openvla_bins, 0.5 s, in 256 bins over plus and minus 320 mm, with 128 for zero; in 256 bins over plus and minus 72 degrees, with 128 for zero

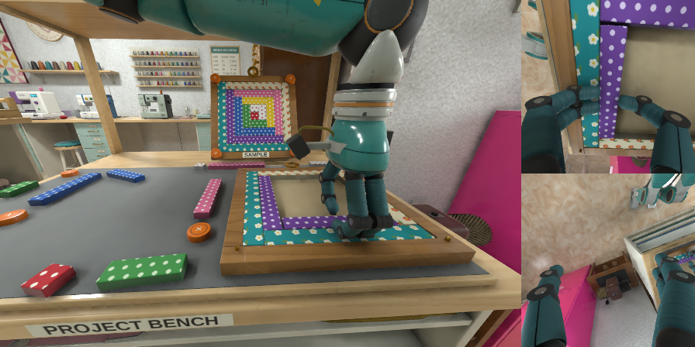R 458 -117 -84, 0 93 37, -95 -11 28, 126, tips 0 -75 146, 12 74 147, -12 74 147. L 115 72 257, 1 93 38, -6 -38 93, 22, tips 0 22 129, 12 -18 130, -12 -18 131. Base. Head 18 22. Camera 194, 0 -93 -37

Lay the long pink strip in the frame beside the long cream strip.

128 128 128 128 128 128 255 128 128 128 128 128 128 128 128 128 123 118 132 128 128 128 70 128 130 128 128 126 128 128 126 128 128 128 128 128 128
